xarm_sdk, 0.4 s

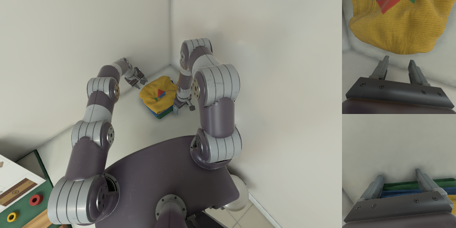R 392 -251 17, -1 0 -100, -34 94 0, 88. L 614 -72 74, 12 -31 -94, -28 90 -33, 54. Base. Camera 1 -24 871, 40 -16 -90, -37 -93 0
right.set_servo_cartesian([392.3, -251.2, 17.1, 179.9, -0.4, -159.8])
right.set_gripper_position(794)
left.set_servo_cartesian([613.8, -72.2, 73.6, -160.7, 1.5, -162.2])
left.set_gripper_position(487)
base.move(0.0, 0.0, 0.0)

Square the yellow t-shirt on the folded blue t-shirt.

right.set_servo_cartesian([392.4, -251.2, 16.9, 179.8, -0.4, -159.8])
left.set_servo_cartesian([613.9, -73.2, 44.2, -160.6, 1.6, -162.1])
base.move(0.1, -0.1, 0.0)
